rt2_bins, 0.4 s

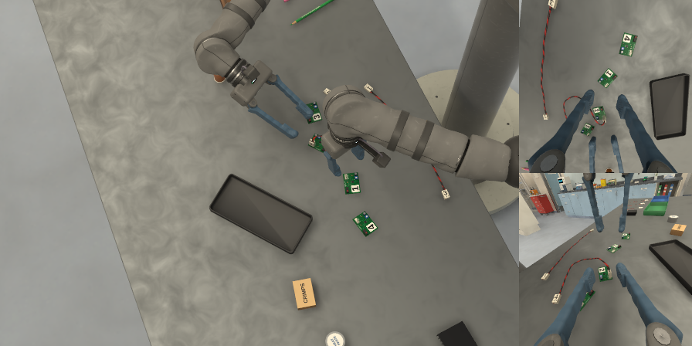R 606 -33 65, -31 87 -39, 94 35 3, 44. L 581 116 100, -1 0 -100, 100 4 -1, 46. Camera 978 609 1686, -13 -34 -93, -83 56 -9

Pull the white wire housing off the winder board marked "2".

0 129 128 124 131 132 124 165 130 127 125 128 128 134 160
